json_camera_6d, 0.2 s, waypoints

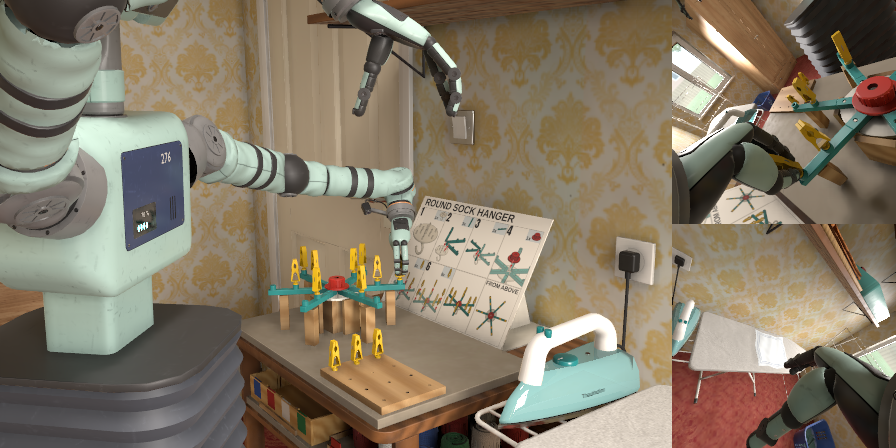R 74 -127 748, 3 98 20, 98 1 -20, 81, tips 13 -10 103, 18 89 104, 3 90 105. L 142 101 1565, 3 98 20, -5 -19 98, 7, tips 13 -31 104, 18 -50 105, 3 -50 106. Base. Camera 567, -3 -98 -20
{"right": {"position": [0.074, -0.127, 0.748], "rotation": [0.200, -0.206, 0.958, 0.979, 0.012, -0.202], "gripper": 0.081, "thumb": [0.013, -0.010, 0.103], "index": [0.018, 0.089, 0.104], "middle": [0.003, 0.090, 0.105]}, "left": {"position": [0.142, 0.101, 1.565], "rotation": [-0.998, 0.038, -0.041, -0.048, -0.195, 0.980], "gripper": 0.007, "thumb": [0.013, -0.031, 0.104], "index": [0.018, -0.050, 0.105], "middle": [0.003, -0.050, 0.106]}, "base": [0.000, 0.000, 0.000]}

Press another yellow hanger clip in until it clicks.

{"right": {"position": [0.074, -0.127, 0.749], "rotation": [0.200, -0.205, 0.958, 0.979, 0.013, -0.202], "gripper": 0.081, "thumb": [0.013, -0.010, 0.103], "index": [0.018, 0.089, 0.104], "middle": [0.003, 0.090, 0.105]}, "left": {"position": [0.142, 0.101, 1.563], "rotation": [-0.999, 0.028, 0.023, 0.017, -0.201, 0.979], "gripper": 0.000, "thumb": [0.015, -0.044, 0.099], "index": [0.017, -0.039, 0.101], "middle": [0.004, -0.041, 0.102]}, "base": [0.000, 0.000, 0.000]}
